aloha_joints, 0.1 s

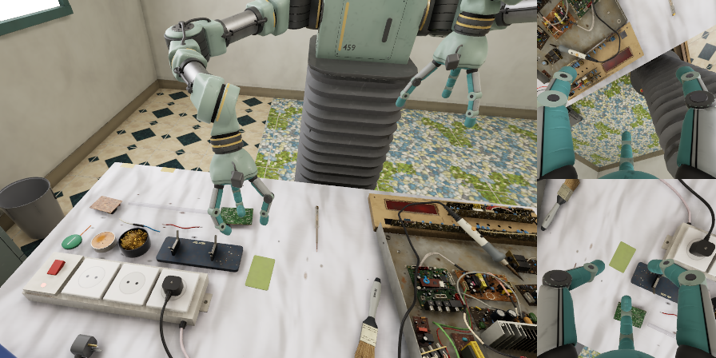R joints 79 45 -85 82 -118 73 -66, 636 -259 150, 33 24 -91, -9 -95 -28, 70, tips 0 -43 146, 37 21 147, -37 21 147. L joints 108 38 -88 125 -108 113 -40, 378 141 322, 0 0 -100, 0 -100 0, 142, tips 0 82 147, 71 -41 147, -71 -41 147. Torso joints 341. Camera 1035 -167 601, -76 -8 -64, -13 99 3
[1.881, 0.661, -1.539, 2.175, -1.892, 1.972, -0.691, 1.00, 0.000, 0.082, 0.147, 0.071, -0.041, 0.147, -0.071, -0.041, 0.147, 1.370, 0.790, -1.476, 1.426, -2.062, 1.276, -1.149, 0.49, 0.000, -0.043, 0.146, 0.037, 0.021, 0.147, -0.037, 0.021, 0.147, 0.341]

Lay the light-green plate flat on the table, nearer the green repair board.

[1.878, 0.662, -1.540, 2.178, -1.895, 1.970, -0.689, 1.00, 0.000, 0.082, 0.147, 0.071, -0.041, 0.147, -0.071, -0.041, 0.147, 1.477, 0.696, -1.606, 1.410, -2.139, 1.314, -1.295, 0.49, 0.000, -0.042, 0.146, 0.037, 0.021, 0.147, -0.037, 0.021, 0.147, 0.342]
